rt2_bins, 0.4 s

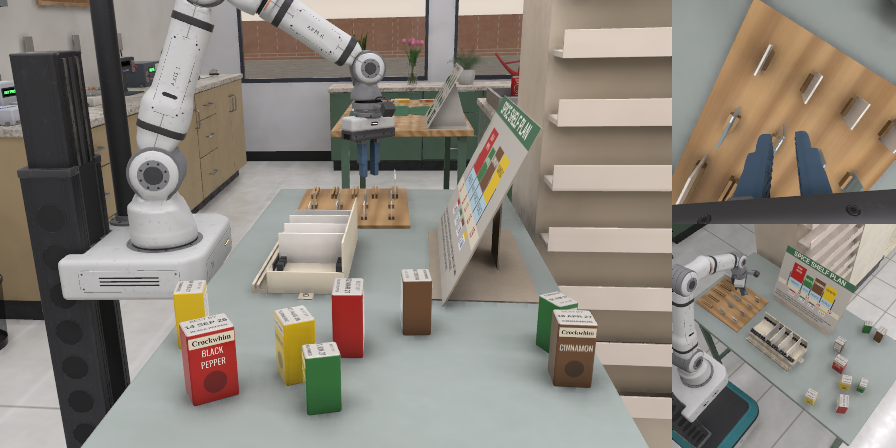R 515 68 107, 0 -1 -100, -84 -54 0, 18. Base. Camera 509 -1327 418, -5 95 -30, 100 4 -2

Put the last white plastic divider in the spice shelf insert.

0 152 191 125 128 128 71 213 128 128 128
